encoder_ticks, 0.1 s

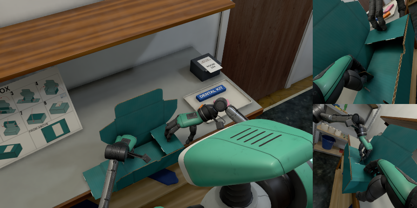R joints 29 39 -15 108 85 -72 -35, 481 -126 80, 1 35 -94, 43 84 32, 68, tips 15 7 124, 21 89 125, 4 90 124, -12 88 121, -27 89 109. L joints 38 28 -33 108 39 -68 -3, 542 61 41, 16 -5 -99, -72 68 -15, 0, tips 10 -46 119, 16 -56 124, 7 -45 60, -10 -43 56, -22 -42 51. Torso joints 212. Base. Camera -205 362 1110, 62 -35 -70, -50 -87 -1
2379,2493,1874,3274,3021,1231,1651,68,15,7,124,21,89,125,4,90,124,-12,88,121,-27,89,109,2476,2364,1669,3276,2491,1274,2015,0,10,-46,119,16,-56,124,7,-45,60,-10,-43,56,-22,-42,51,212,0,0,2048

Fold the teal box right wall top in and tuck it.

2462,2460,1832,3168,3076,1151,1484,38,16,31,122,21,76,125,4,82,125,-12,84,121,-27,86,109,2508,2345,1664,3213,2539,1232,2004,0,19,-70,106,23,-25,105,7,-45,63,-11,-42,56,-21,-41,51,211,0,0,2048
